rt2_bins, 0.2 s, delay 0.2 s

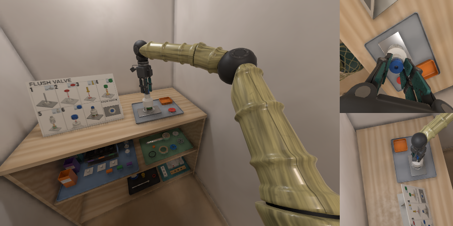R 855 90 175, 1 0 -100, 88 -48 1, 31. Base. Camera 139 -7 450, 84 -7 -54, -8 -100 0

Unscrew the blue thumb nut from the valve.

0 128 128 128 126 128 209 201 128 128 128
